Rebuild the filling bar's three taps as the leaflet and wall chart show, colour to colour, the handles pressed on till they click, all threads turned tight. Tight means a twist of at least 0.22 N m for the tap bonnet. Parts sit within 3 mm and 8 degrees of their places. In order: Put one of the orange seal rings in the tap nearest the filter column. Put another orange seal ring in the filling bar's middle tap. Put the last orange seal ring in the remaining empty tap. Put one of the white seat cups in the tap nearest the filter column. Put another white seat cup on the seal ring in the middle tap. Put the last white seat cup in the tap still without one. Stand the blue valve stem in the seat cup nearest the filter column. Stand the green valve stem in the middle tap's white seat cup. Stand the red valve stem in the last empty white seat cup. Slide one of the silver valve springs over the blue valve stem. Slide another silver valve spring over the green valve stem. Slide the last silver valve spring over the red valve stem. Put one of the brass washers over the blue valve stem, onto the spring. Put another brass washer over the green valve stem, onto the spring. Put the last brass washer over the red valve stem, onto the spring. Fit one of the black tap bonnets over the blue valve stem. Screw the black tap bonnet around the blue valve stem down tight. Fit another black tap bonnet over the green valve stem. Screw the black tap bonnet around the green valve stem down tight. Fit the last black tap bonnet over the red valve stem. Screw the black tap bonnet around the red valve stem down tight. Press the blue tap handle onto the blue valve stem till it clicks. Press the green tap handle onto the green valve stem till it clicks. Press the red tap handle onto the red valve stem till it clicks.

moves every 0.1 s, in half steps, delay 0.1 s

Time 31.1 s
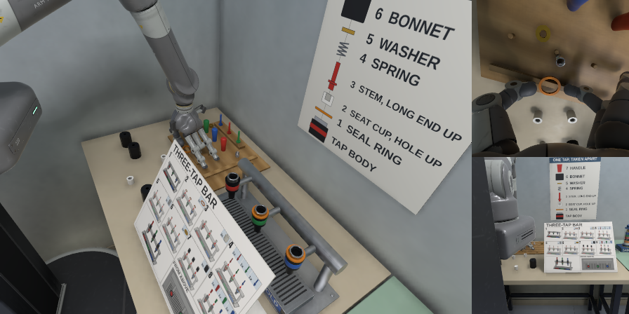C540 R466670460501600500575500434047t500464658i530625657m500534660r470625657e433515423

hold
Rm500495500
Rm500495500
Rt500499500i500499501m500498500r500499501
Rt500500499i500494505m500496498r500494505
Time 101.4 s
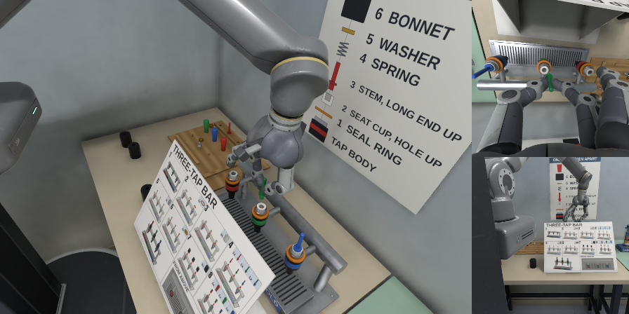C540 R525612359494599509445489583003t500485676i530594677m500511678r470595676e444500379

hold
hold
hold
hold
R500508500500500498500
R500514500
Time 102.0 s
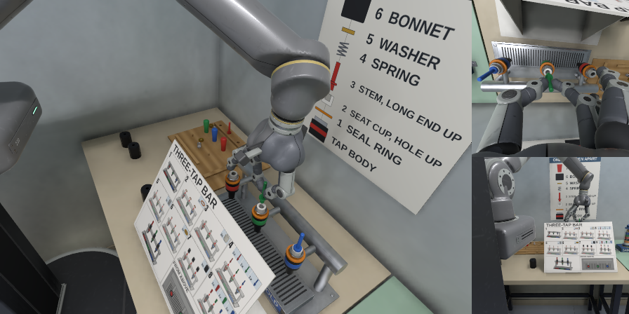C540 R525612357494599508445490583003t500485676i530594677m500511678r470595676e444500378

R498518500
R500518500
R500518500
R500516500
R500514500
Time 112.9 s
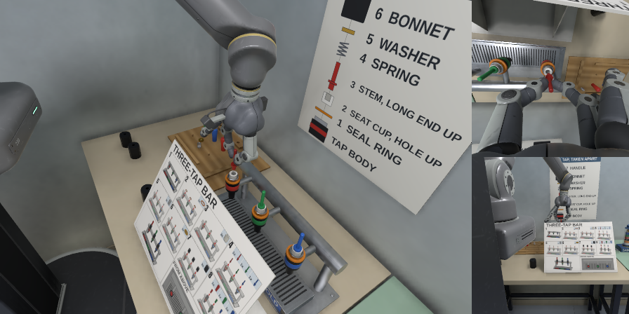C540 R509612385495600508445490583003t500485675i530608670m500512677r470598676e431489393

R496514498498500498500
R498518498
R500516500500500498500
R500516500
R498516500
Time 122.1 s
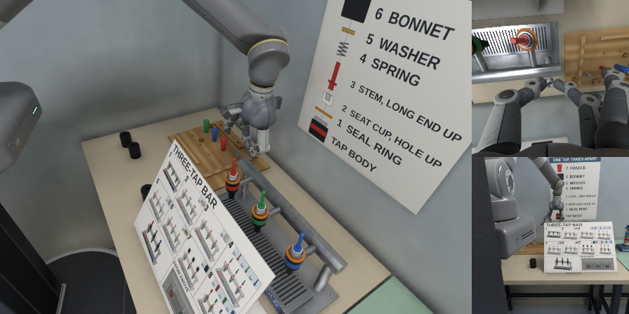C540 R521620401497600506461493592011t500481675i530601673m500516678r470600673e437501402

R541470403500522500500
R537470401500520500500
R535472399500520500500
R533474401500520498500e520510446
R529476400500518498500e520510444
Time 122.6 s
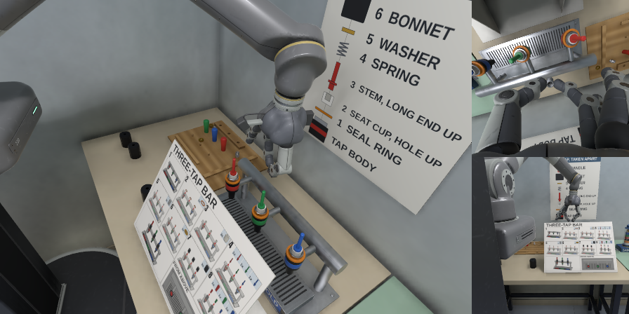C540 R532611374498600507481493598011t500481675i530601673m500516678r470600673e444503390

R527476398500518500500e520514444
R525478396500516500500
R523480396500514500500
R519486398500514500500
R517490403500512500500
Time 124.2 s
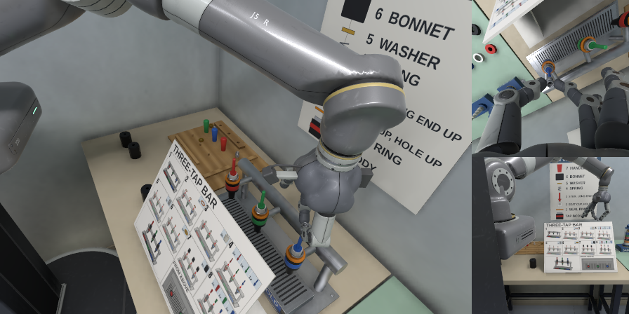C540 R542608329500600507502493600011t500481675i530601673m500516678r470600673e454515363

R502532500498500500500
R498532500
R498530502
R500528500
R500528500
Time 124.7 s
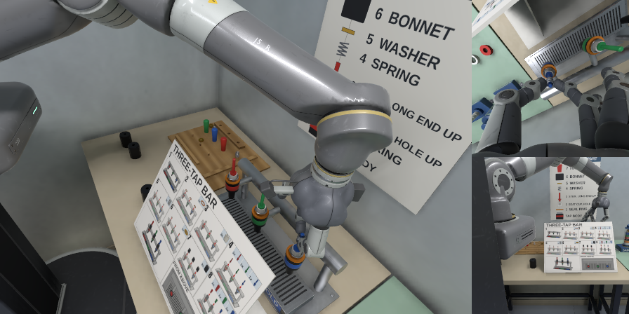C540 R542617330500600506502494600011t500481675i530601673m500516678r470600673e456519364

R500522500
R500516500
hold
hold
hold
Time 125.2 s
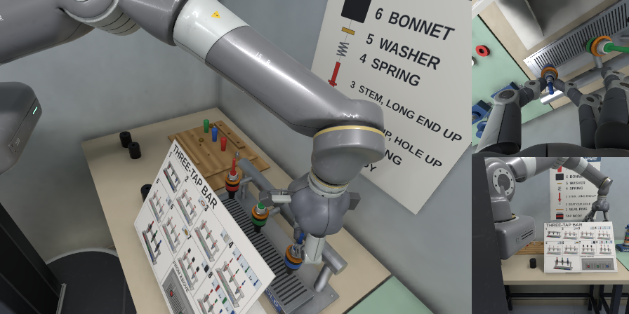C540 R542621329500600506502494600011t500481675i530601673m500516678r470600673e457521364

hold
Rt500502499m500497499
Rt500499500m500499500
Rt500498500m500501500
Rt500497500m500503500
Rt500496500m500504500
Rt500495500i500507496m500506500r500507496
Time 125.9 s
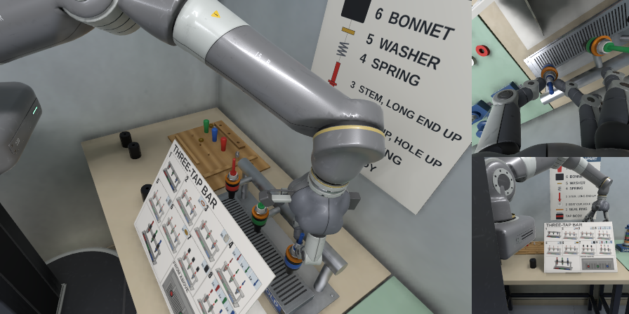C540 R542621329500600506502494600016t500479676i530601673m500518678r470600673e457521364

Rt500497500i500514491r500513492
Rt500498500i500516489r500515491
Ri500514490r500512492
Ri500510492r500509494
R500490500t500498500i500507495m500502500r500508494e497492492
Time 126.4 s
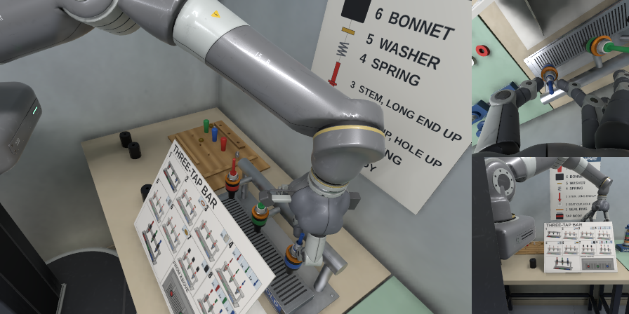C540 R542621329500600506502494600025t500475676i530619662m500523678r470615664e457521364

R500472500i500504497r500506495
R500456500i500502498m500501500r500505496
R498450502
R499448508500498500500i500502498
R495444516500492500500
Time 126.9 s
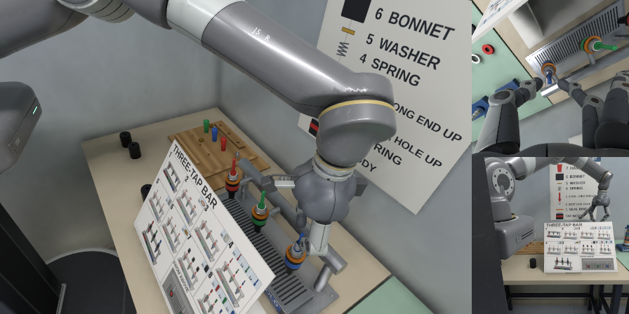C540 R542611330500600506502494600028t500473676i530620661m500524678r470624657e455517363

R491456541500484500500
R483476575500474500500
R479498598498466500500
R477512604498462500500e478470556
R477524604498458500500e479478552
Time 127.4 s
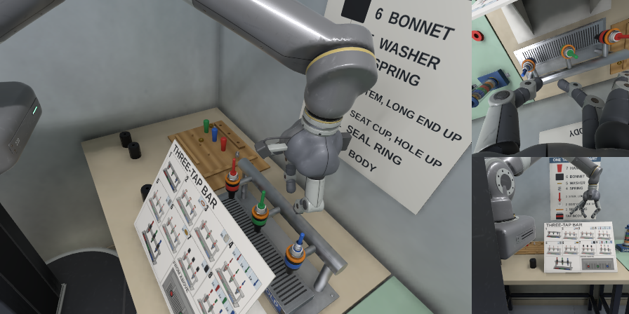C540 R538604348500600506479494598028t500473676i530623659m500524678r470624657e449507373

R477532602498454500500e481484551
R477536604498452500500
R477538602498448500500
R477540600498446500500
R479540598500446500500
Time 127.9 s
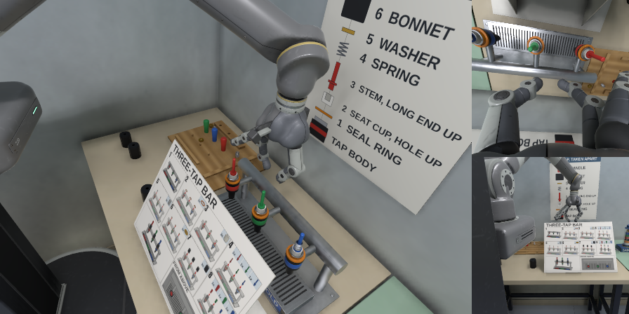C540 R532614376498600503436497577028t500473676i530623659m500524678r470624657e445503387

R479544600500444500500
R479546600500444500500e494512536
R477546598500444500500e496514532
R479544596500444500500e496520536
R479546598500446500500e497528548
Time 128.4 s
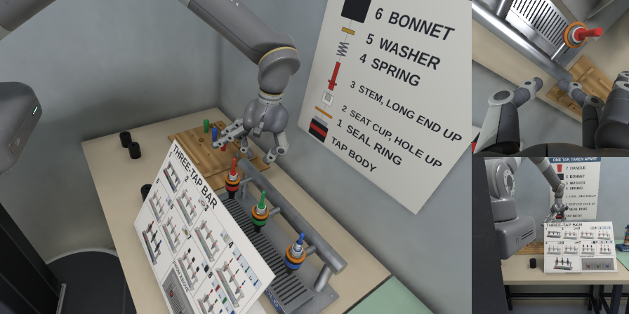C540 R525626404497600501405497532028t500473676i530623659m500524678r470624657e443506398

R479550596500448502500e496536556
R479550596500448502500e497538550
R479550596500450500500e493540551
R478550594500456500500e492546555
R478552594500458502500
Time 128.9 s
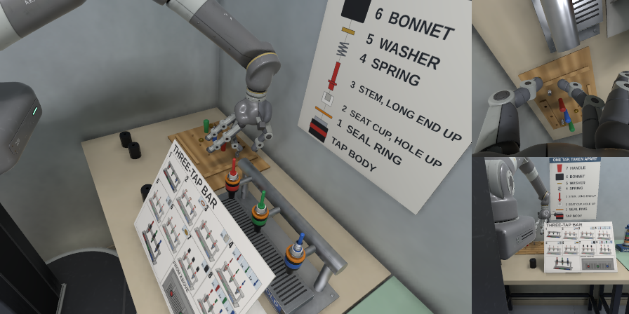C540 R519640431495600498402495483028t500473676i530623659m500524678r470624657e442516413

R480552592500462502500
R482552583502470500500e493554543
R485544569502478500500e489550541
R489532547502486500500
R496520524502492500500
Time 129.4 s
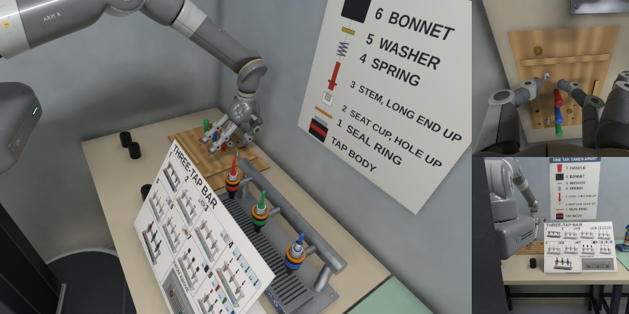C540 R514654453494600496411493454028t500473676i530623659m500524678r470624657e440532425

R499508508
hold
hold
hold
hold
hold
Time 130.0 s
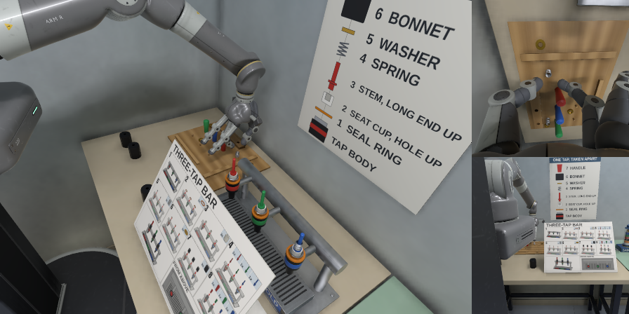C540 R514656455494600497412494452028t500473676i530623659m500524678r470624657e440534426

R500518500
R500534500
R500542498
R502540500
R500532500
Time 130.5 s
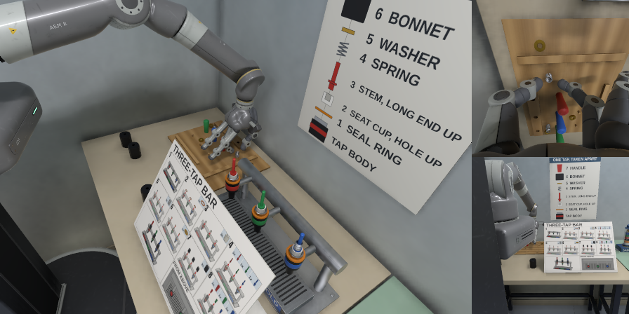C540 R514663455494600497412493452028t500473676i530623659m500524678r470624657e441539427

R500522500
R500510500
hold
hold
R500500500t500504500i500502498m500496500
Rt500508500m500493500
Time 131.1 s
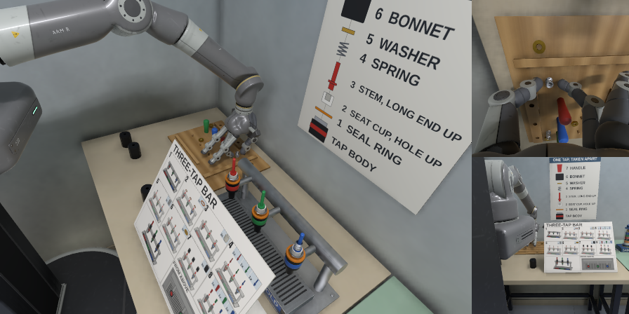C540 R514667455494600497412494452028t500473676i530623659m500524678r470624657e442543427

Rt500503500i500500499m500495499r500498502
Rt500505499i500497503m500493498r500493506
Rt500504499i500494505m500493498r500493506
Rt500503500i500505495m500499501r500502498
Rt500499500m500502501
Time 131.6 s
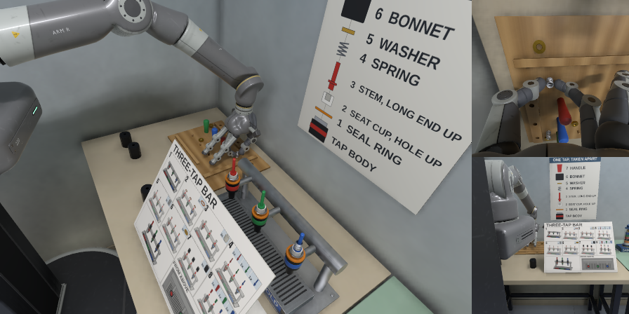C540 R514667455494600497412494452014t500479675i530618663m500516677r470619662e442543427

Rt500502499i500504497m500498499r500503498
Rt500503499i500492506m500495498r500492506
Rt500504499i500492506m500494498r500492506
Rt500504499i500492506r500492506
Ri500492505r500492505
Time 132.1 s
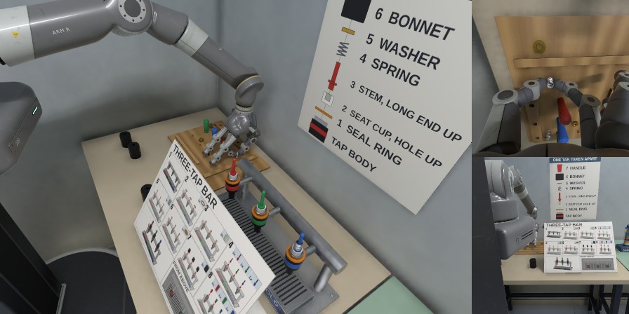C540 R514667455494600497412494452012t500480675i530616664m500516677r470617663e442543427

Ri500492505r500492505
R500496500i500492505r500492505
R500484500i500493504r500493504
R500466496500502500500i500494504r500494504
R503446482500512498500i500494503r500494503
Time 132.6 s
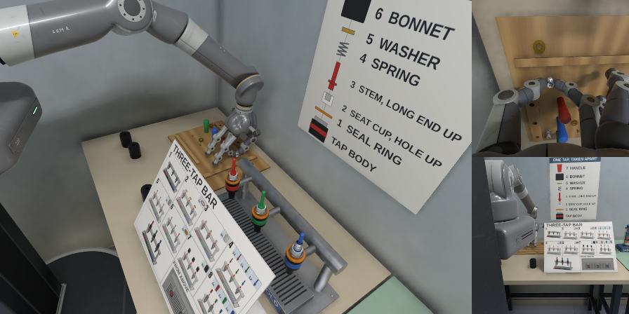C540 R514666455494600497412494452012t500481675i530606670m500516677r470606670e441542427

R503434462500524498500
R506430441500534500500
R509430425498544500500e496432470
R510434417498550498500
R508436413500554498500
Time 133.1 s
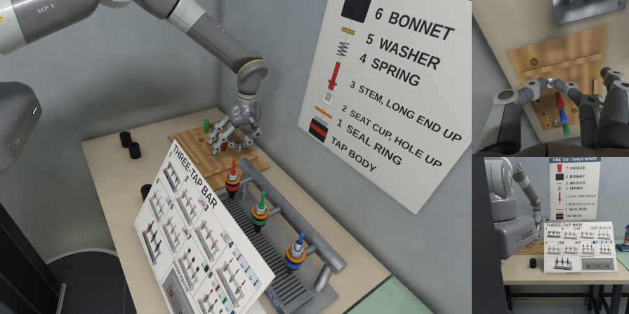C540 R515648443496600498403495477012t500481675i530600673m500516677r470600673e439525423

R508440411500558500500
R510442411500562500500
R510446413500564500500
R510448413500564500500
R510450411500562500500
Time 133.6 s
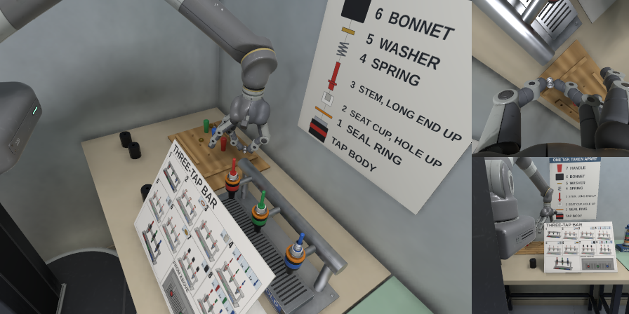C540 R518632419497600501406497534012t500481675i530600673m500516677r470600673e436510415

R508452411500562502500
R510452409500562502500e501474462
R510452407500562502500
R512452405502562500500
R510454405502558500500
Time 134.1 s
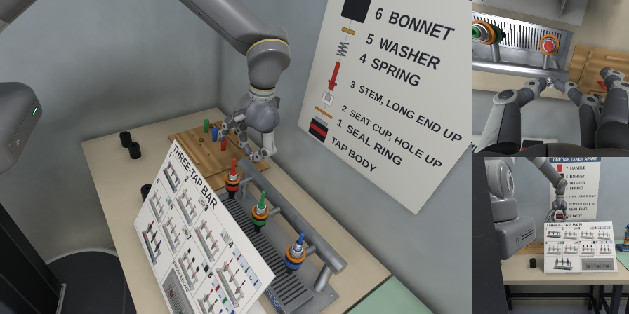C540 R521618394498600503443496582012t500481675i530600673m500516677r470600673e436502405

R509458403502554502500
R511462403502550502500
R512468407502542502500
R508476415500534502500
R506490437500522502500
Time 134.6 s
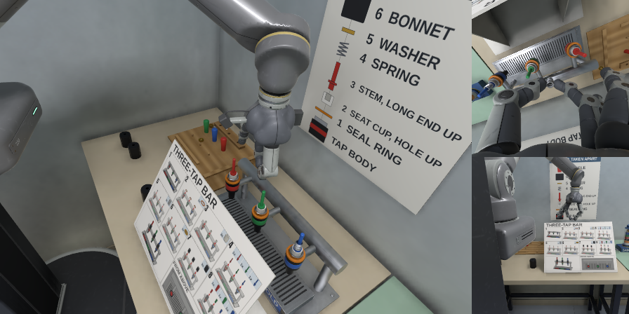C540 R524607367500600506490494599012t500481675i530600673m500516677r470600673e439499395

R503504462500512502500
R503506484500506500500
hold
hold
R500500500
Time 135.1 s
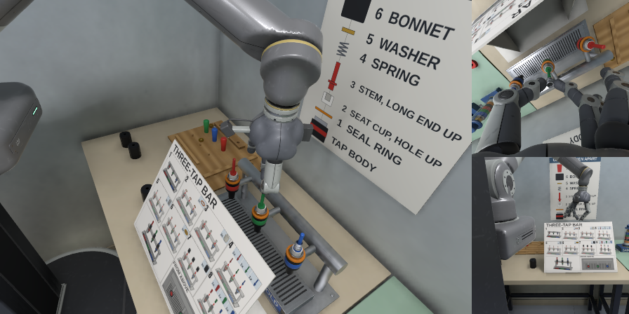C540 R525606357500600507503493600012t500481675i530600673m500516677r470600673e441500390

hold
hold
hold
R498512500498500500500
R500526500
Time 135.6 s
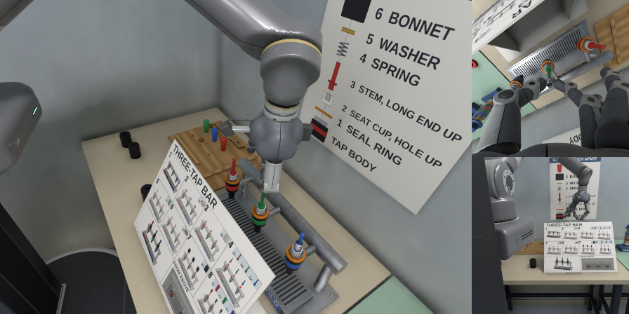C540 R525606357500600506503494600012t500481675i530600673m500516677r470600673e441500390

R500532500
R500532500
R500532500
R500532500498500500500
R500528500
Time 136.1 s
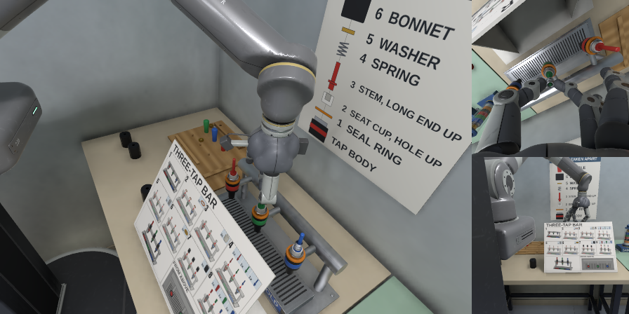C540 R525615357500600506503494600012t500481675i530600673m500516677r470600673e444504391

R500526500
R500522498
R500516500
hold
hold
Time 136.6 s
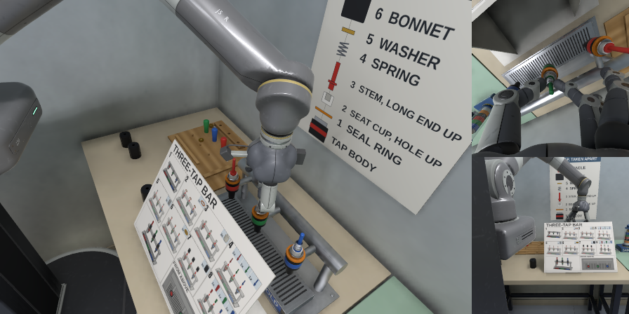C540 R525621357500600505503495600012t500481675i530600673m500516677r470600673e446507392

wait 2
Rt500502499m500498499
Rt500501500m500499500
Rt500498500m500502500
Rt500497500m500503500
Rt500496500m500504500
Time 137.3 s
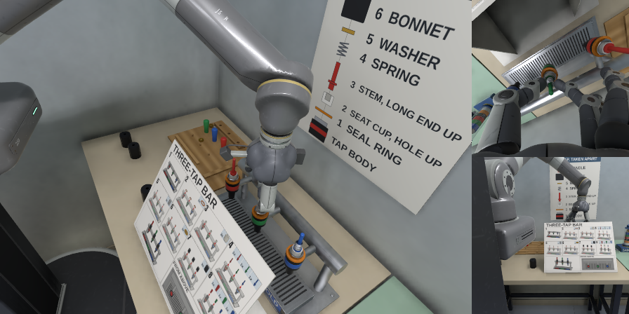C540 R525621357500600505503495600013t500481675i530600673m500517677r470600673e446507392

Ri500502499r500502499
Rt500497500i500512493m500503500r500512493
Rt500497501i500515491m500503501r500518489
R500492500t500497501i500514491m500503501r500517489
R500474500i500511493r500513491
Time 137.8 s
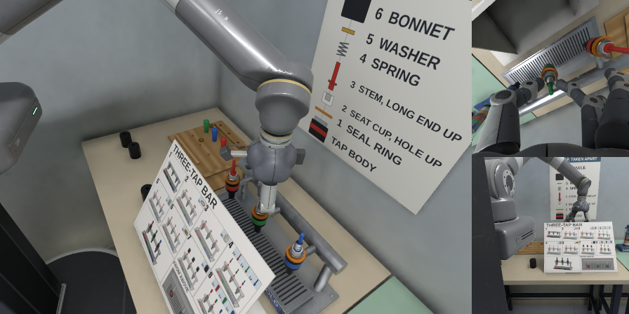C540 R525621357500600505503495600022t500476675i530609668m500522677r470610668e446507392

R498458500t500498500i500509494m500502500r500508494
R498450500i500507494e485472489
R498448504500498500500i500504496r500502498e483472491
R499444512
R490452537500494502500i500503497
